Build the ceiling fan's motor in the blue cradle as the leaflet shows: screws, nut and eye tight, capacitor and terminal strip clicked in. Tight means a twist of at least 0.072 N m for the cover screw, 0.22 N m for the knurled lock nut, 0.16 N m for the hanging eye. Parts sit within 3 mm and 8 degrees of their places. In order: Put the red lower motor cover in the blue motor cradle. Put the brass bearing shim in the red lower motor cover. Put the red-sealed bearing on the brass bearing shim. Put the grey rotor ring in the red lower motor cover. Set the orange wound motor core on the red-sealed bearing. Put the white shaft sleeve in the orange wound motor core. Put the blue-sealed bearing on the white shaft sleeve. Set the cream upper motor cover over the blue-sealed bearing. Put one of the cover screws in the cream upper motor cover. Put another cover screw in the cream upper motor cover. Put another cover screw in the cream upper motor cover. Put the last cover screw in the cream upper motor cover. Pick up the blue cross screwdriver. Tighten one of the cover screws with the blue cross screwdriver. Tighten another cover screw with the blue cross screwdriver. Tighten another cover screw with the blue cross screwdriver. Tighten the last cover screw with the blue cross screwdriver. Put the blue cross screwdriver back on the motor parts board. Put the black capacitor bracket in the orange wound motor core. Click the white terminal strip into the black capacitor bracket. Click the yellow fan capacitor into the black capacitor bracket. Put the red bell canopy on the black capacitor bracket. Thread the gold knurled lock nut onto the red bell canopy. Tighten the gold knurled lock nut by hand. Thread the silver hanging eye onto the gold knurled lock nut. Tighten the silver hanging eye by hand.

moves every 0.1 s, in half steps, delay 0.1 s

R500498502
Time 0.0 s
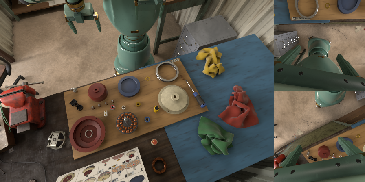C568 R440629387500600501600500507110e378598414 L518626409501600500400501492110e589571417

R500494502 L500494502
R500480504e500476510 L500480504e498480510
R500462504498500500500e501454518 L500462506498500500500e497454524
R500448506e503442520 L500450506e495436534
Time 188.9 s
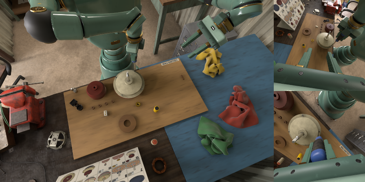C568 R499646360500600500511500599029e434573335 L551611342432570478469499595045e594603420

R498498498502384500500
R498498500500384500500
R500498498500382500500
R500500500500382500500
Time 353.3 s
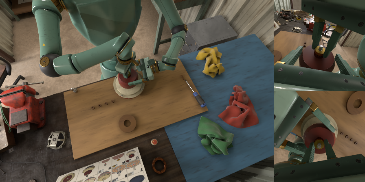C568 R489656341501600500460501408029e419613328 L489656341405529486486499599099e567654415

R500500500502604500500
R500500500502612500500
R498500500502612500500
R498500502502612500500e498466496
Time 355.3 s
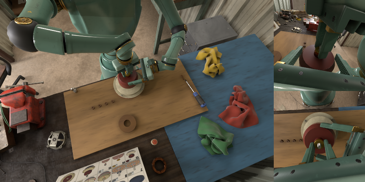C568 R489656341501600500590499543028e422576330 L488656342405529487486500599099e566654415

R498504502502548502500
R496504502500518500500 L502508500
hold
hold
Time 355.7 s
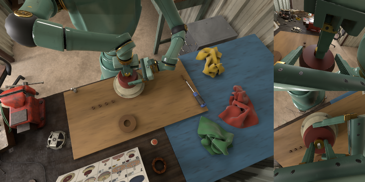C568 R489656341501600500599499515028e423572332 L488656342405529487486500599099e566654415

hold
hold
R498504502502524502500
R498504502502546502500
R498504502500556502500
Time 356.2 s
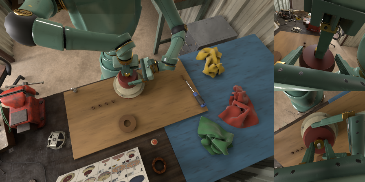C568 R490656341501600500600499504028e423571332 L488656342405530487487500599099e566654415

R498504502500556500500
R498504502500556500500
R498504500502554500500
R498504500502536502500
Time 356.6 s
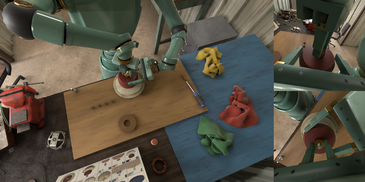C568 R490655341501600500594499465028e425567334 L488656342405530488487500599099e566653415

R498504500500514502500
hold
hold
R500500500500500500500 L500500500500500500500
hold
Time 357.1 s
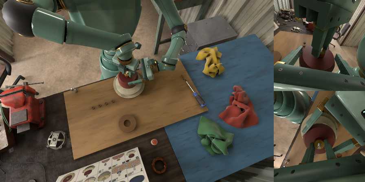C568 R490656341501600500590499456029e426565335 L488656342405530488487500599099e566653415

hold
hold
R500500500500500500500 L500500500500500500500
hold
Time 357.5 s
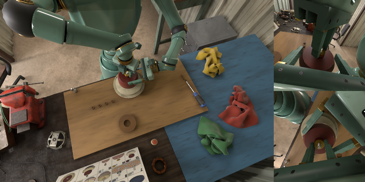C568 R490656341501600500589499455029e426565335 L488656342405529488487500599096e566653415

hold
hold
hold
L500500500500500500500
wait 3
R500500500500500500515 L500500500500500500515
R500500500500500500511
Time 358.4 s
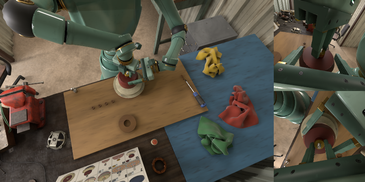C568 R490656340501600501589500455029e426565335 L488655342405528488487500599095e566653415

hold
hold
R498490502
R498470502
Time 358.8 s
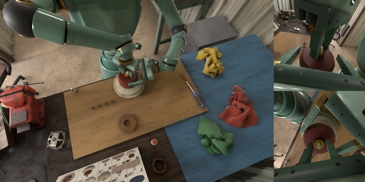C568 R490656340501600501589500455040e426566335 L488656341405528488487499599110e566653415

R488454502500492500500
R468452501498476500500
R444470496500456500503
R420504493500436500500
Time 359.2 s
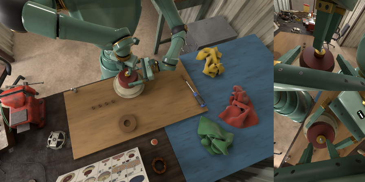C568 R487648341501600500593499462040e421561336 L489655341405528488487500599110e566653415

R404532491500424500493 L498502500500500498500
R398542491500418502500 L496504500500498496500
R398542491500418502500 L496502500502496494500
R398542491500418502500 L496498500502496496500
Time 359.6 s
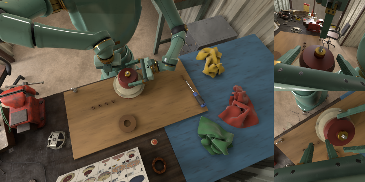C568 R468652339501600500599499513035e401568331 L488656341405530487487500599110e566653415

R398544491500418502497 L496494498
R398544491500418502507
R400542493500418502500
R398542493500418502500 L500498502
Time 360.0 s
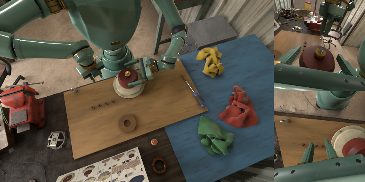C568 R446661337501600500574499567032e378581332 L488655341406531486485499599110e567653414

R398542491500420502497
R398542491500418502500
R400542491500418502500
R402542493500420502500
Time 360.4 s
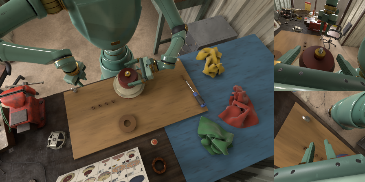C568 R425670336500600500523500597029e356592343 L488655341406531486485499599110e567653414

R414542493498430500500
R442542496498452500500
R470536499500476502503
R490520498
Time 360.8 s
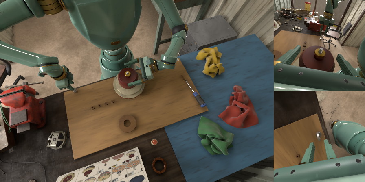C568 R407679335500600500475500597029e343598356 L487655341406532486485499599110e567653414

R498504500500498500496
hold
hold
hold
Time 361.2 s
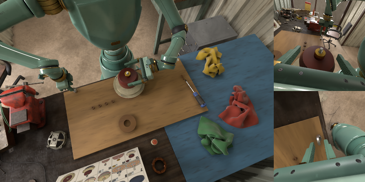C568 R405682335500600500471500596028e343599357 L488655341406531486485499599110e567653414

hold
hold
R502518498
R502538498
R502544498
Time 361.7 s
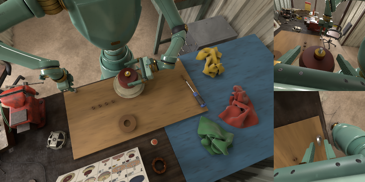C568 R406684334499600500471500596028e343599356 L488655341406531486485499599110e567653414

R502536498498500500500
R500522500e508498490
Re504496496
hold
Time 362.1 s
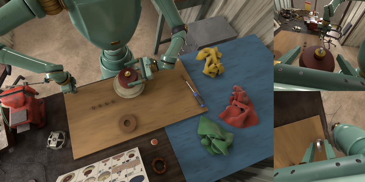C568 R406691334499600500471500596028e346601353 L487655341406531486485499599110e567653414

hold
R500500500500500500471
hold
hold
